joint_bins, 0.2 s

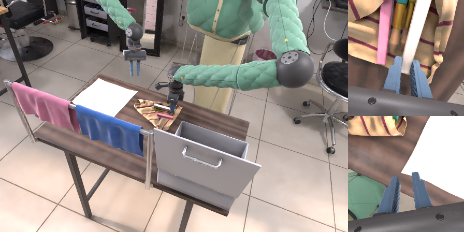R joints 86 58 -124 136 40 -51 42, 519 -187 873, 28 26 -92, 79 -61 6, 20. L joints 82 34 -123 121 62 -63 28, 527 80 793, 0 0 -100, -93 -37 0, 15. Torso joints 780. Camera 1330 587 1653, -62 -38 -69, -60 80 10

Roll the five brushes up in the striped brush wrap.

128 128 128 128 128 128 128 47 128 128 128 128 128 128 128 58 128
